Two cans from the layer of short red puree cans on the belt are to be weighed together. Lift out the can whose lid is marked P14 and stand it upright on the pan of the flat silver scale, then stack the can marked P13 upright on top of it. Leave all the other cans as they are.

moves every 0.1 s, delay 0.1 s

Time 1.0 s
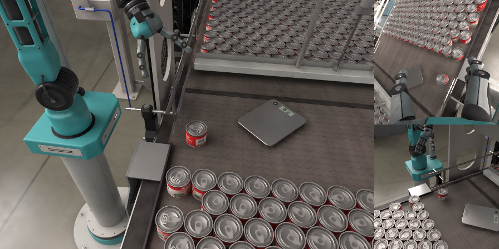C546 R487591393549571449413536467106t500436622i519562623m500562623r481562623

hold
R500503496500498501500t500503500i500496500m500496500r500496500
R501509489499495502500t500505500i500495500m500495500r500495500
R501517483498492503500
R501526480498489504500t500504500i500496500m500496500r500496500
R500534479497486505500t500503500i500496500m500496500r500496500
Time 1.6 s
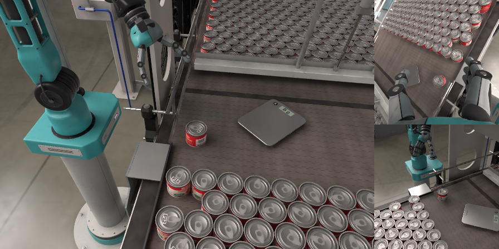C546 R488597387551572453416531456101t500441622i519557624m500557624r481557624

R499540478497484506500t500503500
R499543478497483506500t500503500
R499543478497482506500t500507502i500497501m500497501r500497501
R499542479496483506500t500499500i500500499m500500499r500500499
R499542479496483506500t500501500i500499500m500499500r500499500
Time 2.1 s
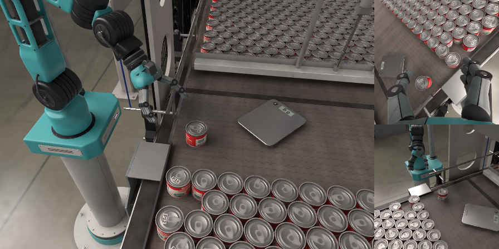C546 R488619375555575464430518431091t500446623i519552624m500552624r481552624

R500543479497483506500t500511501i500495501m500495501r500495501
R500543478497483506500t500500499i500501500m500501500r500501500
R500541479496483506500
R500539480496484505500
R501535483497487505500
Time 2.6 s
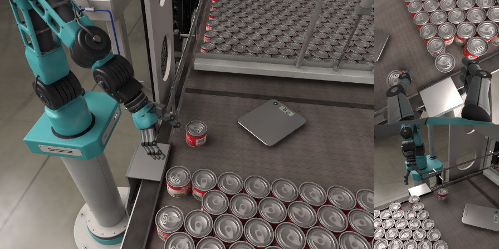C546 R488642364556579476453506412091t500447622i519553624m500553624r481553624

R501530485498489504500
R502523489498491503500
R502518492498493502500
R502512496499495502500
hold
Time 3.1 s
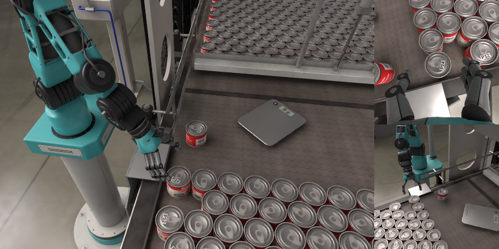C546 R489654359554582481467500406092t500446622i519553624m500553624r481553624

R500501500
hold
hold
R501505499
R503512498
R506519498
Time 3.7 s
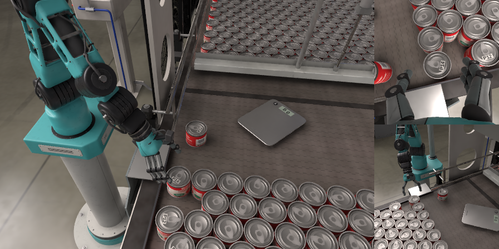C546 R489656359554582482467500405093t500446622i519553624m500553624r481553624

R507522497
R507524497
R506522498
R506518498
R504513498
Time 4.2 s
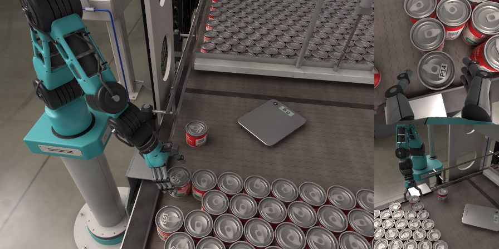C546 R493667357554582482468500405093t500446622i519553624m500553624r481553624

R502508499
R501504500
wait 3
Rt500504500i500497500m500497500r500497500
Rt500507500i500494500m500494500r500494500
Rt500510500i500491500m500491500r500491500
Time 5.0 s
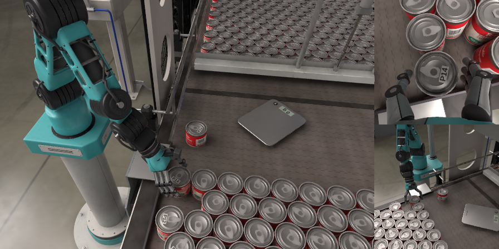C546 R494670357554582482468500405090t500447622i519552624m500552624r481552624

Rt500510500i500489500m500489500r500489500
Ri500489500m500489500r500489500
Rt500506500i500489500m500489500r500489500
Rt500497500i500501500m500501500r500501500
Rt500508501i500498500m500495500r500498500
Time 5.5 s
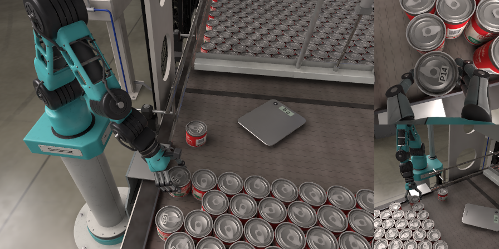C546 R494670357554582482467500405071t500455622i519538624m500541623r481539624

Rt500522499i500492499m500490499r500492499
Rt500530497i500487499m500485499r500486499
Rr500486499
Rt500531494i500482498m500478498r500480498
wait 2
R500499500t500531494
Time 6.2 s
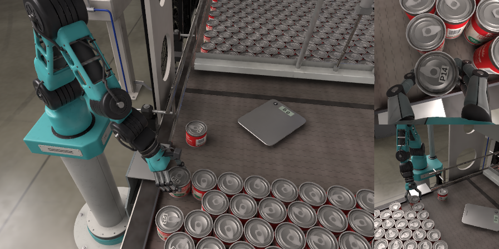C546 R493670357554582482467500405068t500458622i519537623m500541623r481538623

R499493503
R498485506500498500500
R497476509500497500500
R498468513500496500500
R503462520500495500500
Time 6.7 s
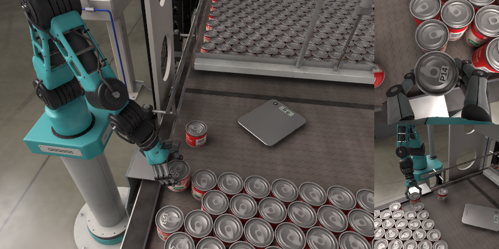C546 R493661361554582484471500404068t500458622i519537623m500541623r481538623

R511462526500494500500
R522471530500494500500
R533483531500494500500
R540494530500494500500
R542500529500494500500
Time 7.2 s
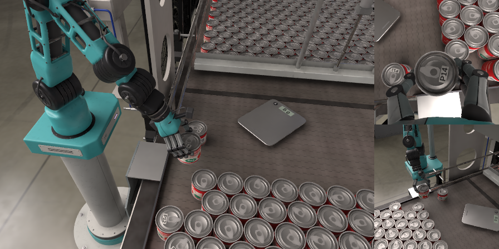C546 R506648376556582489481500402068t500458622i519537623m500541623r481538623

R543503529500495499500
R544504529500495499500
R544505529500495500500
R543505528500495500500
R544504529500495500500
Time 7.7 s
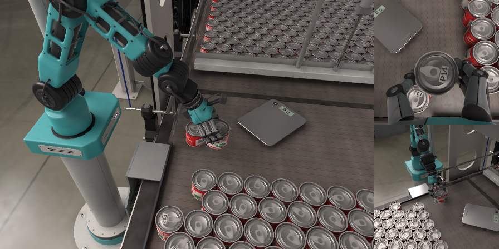C546 R529650392557582495490500400068t500458622i519537623m500540623r481538623

R543504528500495500500
R544504529500495499500
R544504528500495499500
R544504529500495500500
R543505528500495500500
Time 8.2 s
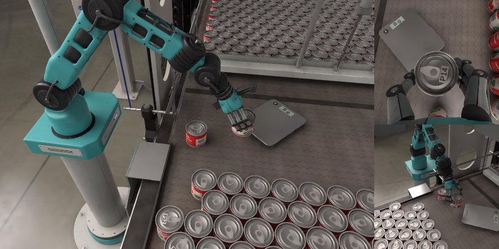C546 R552653408557582500500500400068t500458622i519537623m500540623r481538623

R539505527500496499500
R535505525500496499500
R530506522500497500500
R525507519500498500500
R519506516500498499500
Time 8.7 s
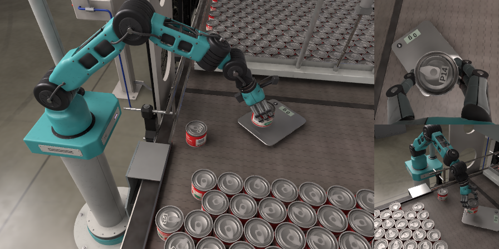C546 R569656421556582503506500400068t500458622i519537623m500540623r481538623

R513504512
R507502507
hold
R500500499
hold
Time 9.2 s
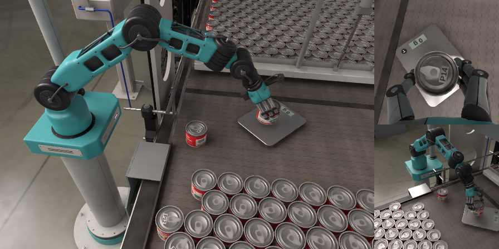C546 R573658424557582504507500400068t500458622i519537623m500540623r481538623

hold
hold
R506504502
R511508503
R511512503
R507512501
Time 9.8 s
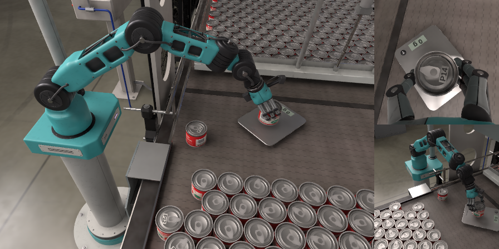C546 R576660425557582504507500400068t500458622i519537623m500540623r481538623

R503512501
R501509500
R500505500
hold
hold
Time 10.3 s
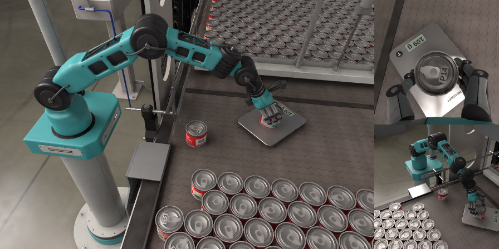C546 R577665425557582504507500400068t500458622i519537623m500540623r481538623

R500502500t500516499i500491500m500489500r500490500
R500503500t500501500i500500501m500500501r500500501
Rt500499500i500501500m500501500r500501500
hold
Rt500500501i500501500m500501500r500501500
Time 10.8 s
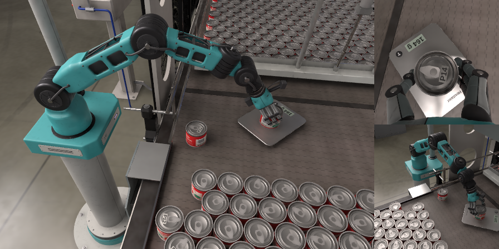C546 R577665425557582504507500400072t500456622i519538624m500542624r481540624

Rt500499500i500501500m500501500r500501500
Rt500496500i500505500m500505500r500505500
Rt500493500i500510500m500508500r500509500
Rt500491500i500512500m500510500r500511500
Ri500510499m500508499r500509499
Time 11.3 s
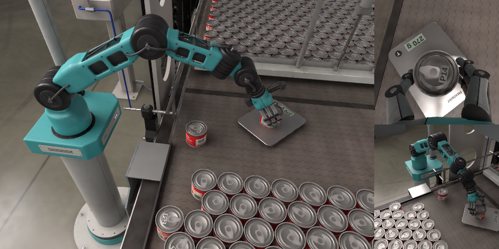C546 R577666425557582504507500400082t500451622i519545624m500548624r481546624

R500499500m500504499
R496493499500497500500
R491485498500494500500r500501500
R483479495500491500500
R477476494500488500500
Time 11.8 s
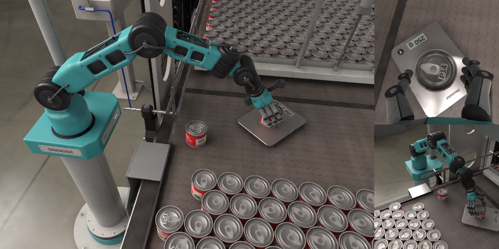C546 R575662425557582507513500401093t500446622i519553623m500554623r481553623

R469478490500485500500
R462483486500483501500
R457489483501482501500
R455495482501481500500
R454499480501481500500
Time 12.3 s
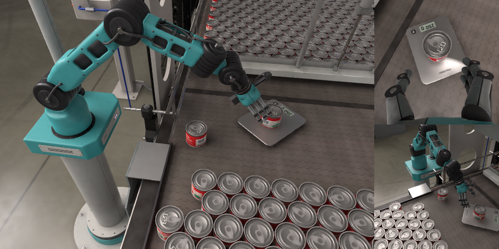C546 R556653418552582523540500409093t500445622i519553623m500554623r481553623

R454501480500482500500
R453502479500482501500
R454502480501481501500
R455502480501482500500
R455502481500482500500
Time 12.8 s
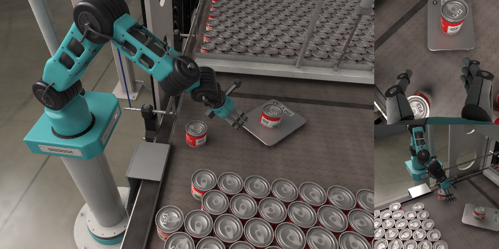C546 R532654407542582539568500427093t500445622i519553623m500554623r481553623

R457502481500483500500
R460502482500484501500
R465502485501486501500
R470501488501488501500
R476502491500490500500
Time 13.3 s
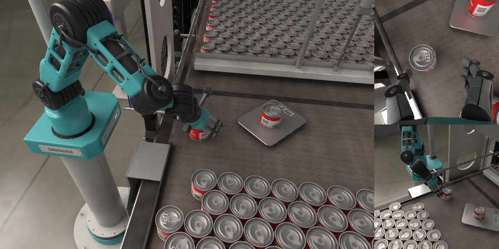C546 R511655398529582549586500449093t500445622i519553623m500554623r481553623

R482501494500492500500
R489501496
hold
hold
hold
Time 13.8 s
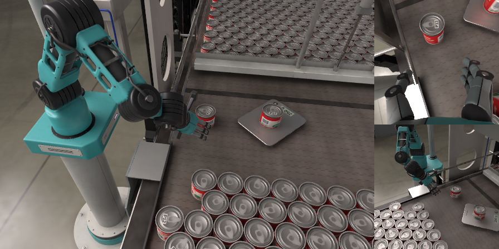C546 R504655396525582552590500457093t500445622i519553623m500554623r481553623

R506500505500499500500
R511501511
R513501520500499500500
R512500526500499500500
R511499530
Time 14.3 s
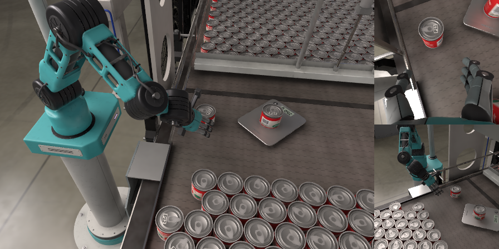C546 R508655402524582552591500458093t500445622i519553623m500554623r481553623

R510500530
R508500528
R506501524
R504501519
R502502515
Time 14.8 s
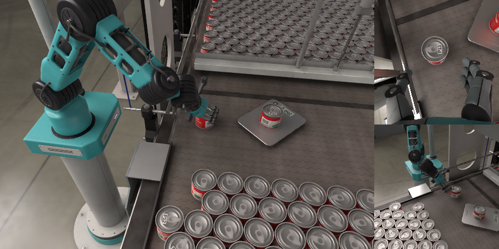C546 R512655416524582552591500459093t500445622i519553623m500554623r481553623

R501501508
R500501503
hold
hold
R503506504
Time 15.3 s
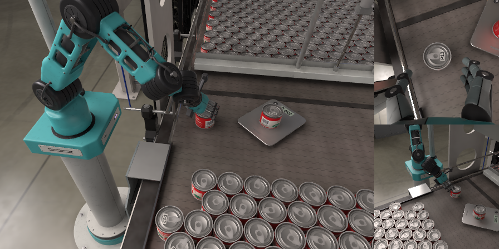C546 R513656419524582552591500459093t500445622i519553623m500554623r481553623

R505513509
R506519514
R506521515
R507522514
R506519512
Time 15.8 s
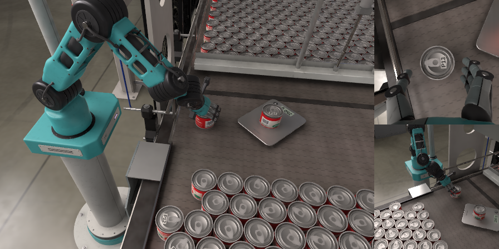C546 R516666426524582552591500459093t500445622i519553623m500554623r481553623

R504515509
R503511507
R502506504
hold
hold
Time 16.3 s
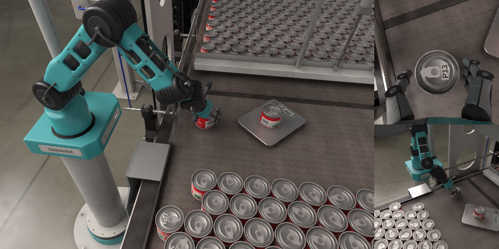C546 R517670429524582552591500459093t500445622i519553623m500554623r481553623

hold
Rt500504500i500496500m500496500r500496500
Rt500507500i500493500m500492500r500493500
Rt500510500i500490500m500489500r500490500
Rt500510500i500489500m500489500r500489500
Ri500488500m500488500r500489500
Rt500506499i500494500m500499500r500495500
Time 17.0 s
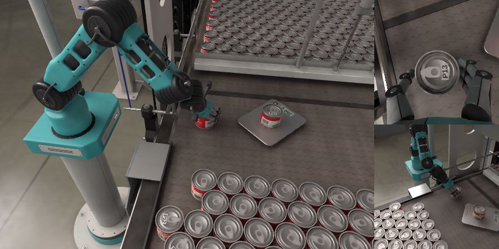C546 R517670429524582552591500459073t500455622i519542623m500543623r481542623

Rt500493499i500495500r500495500
Rt500502500i500497500m500496500r500497500
Rt500515500i500491500m500489500r500491500
Rt500529498i500486499m500483499r500486499
Rt500531497i500484498m500483499r500484498
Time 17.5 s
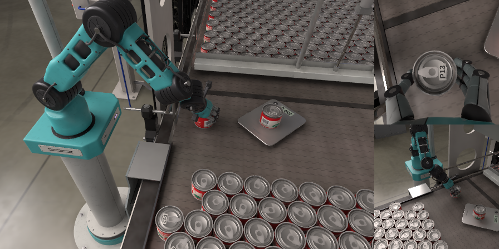C546 R517670429524582552591500459070t500454622i519536623m500540623r481537623

Rt500532495i500480497m500479498r500480497
Rt500533494
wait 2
R501496499500502500500
R502491499500505500500
R505485499500508500500
R509481499500511500500
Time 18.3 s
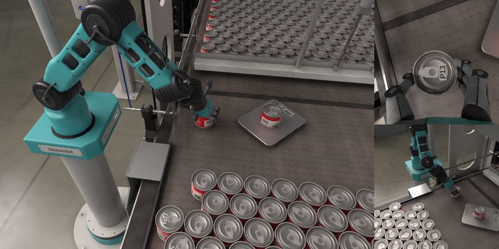C546 R518668429526582551589500454069t500455621i519535623m500539623r481536623

R515478498500514500500
R519478497500516500500
R522479497500517500500
R524481496500517500500
R526482496500517500500
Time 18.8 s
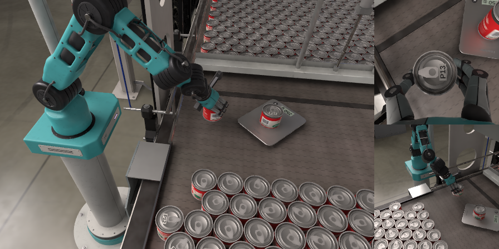C546 R527657427539582542573500432068t500455621i519535623m500539623r481536623

R528483496500517500500
R528484496500517500500
R528485495499518500500
R529486496499518500500
R529487496500517500500
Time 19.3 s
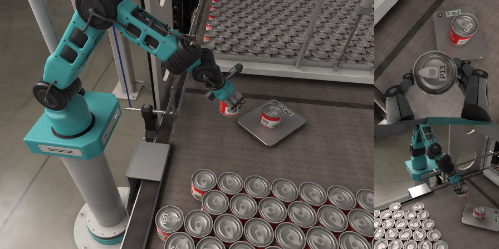C546 R542648425550582528548500412068t500455621i519535623m500539623r481536623

R528488496500516500500
R525490497500515500500
R522493497499512500500
R518495497499510500500
R515496497500508499500
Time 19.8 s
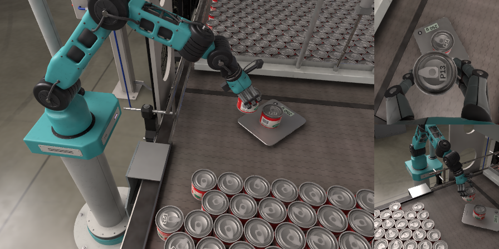C546 R556644423555582514524500403068t500455621i519535623m500539623r481536623

R511498499500506499500
R506499499500504500500
hold
hold
hold
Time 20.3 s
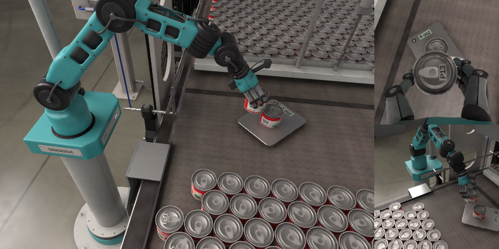C546 R559643422556582509516500401068t500455621i519535623m500539623r481536623

R509500501
R519500502
R527502503
R530501503
R528503503
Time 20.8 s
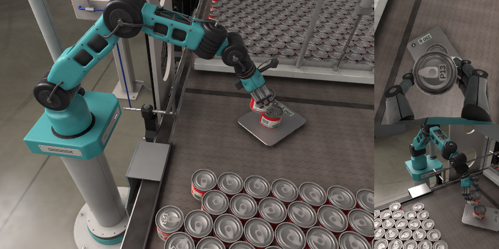C546 R568644423556582509516500401068t500455621i519535623m500539623r481536623

R523503502
R517506501
R512509501
R505510501
R502509500
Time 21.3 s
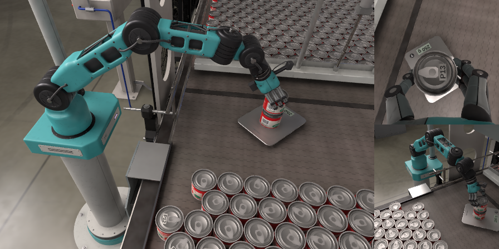C546 R577647424556582510516500401068t500455621i519535623m500539623r481536623

R500506499
hold
hold
hold
R500500500t500517499i500490499m500490499r500490499
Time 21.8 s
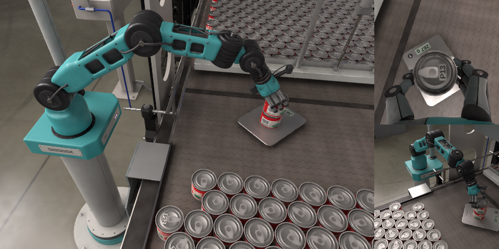C546 R578649424556582509516500401068t500455621i519535623m500539623r481536623

R500501500t500499500i500500501m500500501r500500501
Ri500501500m500501500r500501500
hold
Rt500500501i500501500m500501500r500501500
Rt500499500i500501500m500501500r500501500
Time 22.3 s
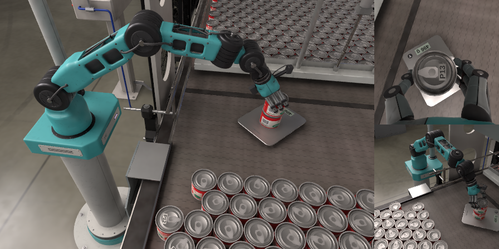C546 R578649424557582509516500401073t500453621i519537623m500540623r481538623

Rt500496500i500505500m500505500r500505500
R499499500t500494500i500511500m500508500r500510500
R496494500t500492500i500513500m500510500r500512500
R492487499t500491500i500513500m500511500r500513500
R486480498t500491500i500512499m500511499r500512499
